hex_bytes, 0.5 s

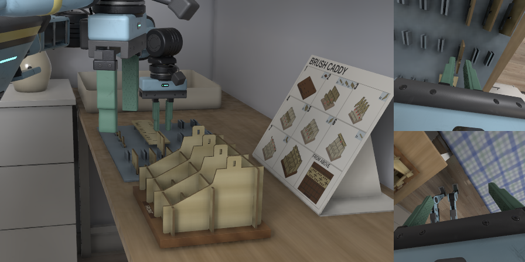R -93 158 733, 0 100 1, -10 1 -99, 110. L -81 351 1460, -1 100 0, -96 -1 -27, 18. Base. Camera 1200, 0 24 97, 100 -2 0

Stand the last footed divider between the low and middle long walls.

8008008008008008000007FE80D8AD81C7F5800D58800800800
